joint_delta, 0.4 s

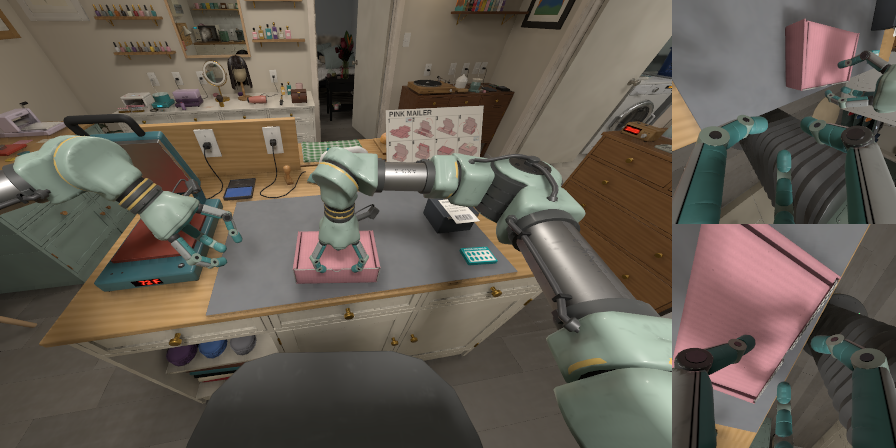R joints 92 16 -89 104 -124 110 52, 447 -12 963, 0 0 -100, -100 0 0, 71, tips 0 -45 146, 37 21 146, -37 21 146. L joints 103 68 -97 114 -81 80 -41, 421 228 1043, 0 -58 -82, 49 -71 50, 44, tips 0 30 147, 26 -15 147, -26 -15 147. Torso joints 363. Base. Head -1 43. Camera 109 1 1402, 73 -1 -69, -2 -100 0

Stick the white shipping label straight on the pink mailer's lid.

R526575541579515555545499t500502501i501501501m499501501 L498500499501499498501501t500500500i500500500m500500500 T501 B500500500 E499500
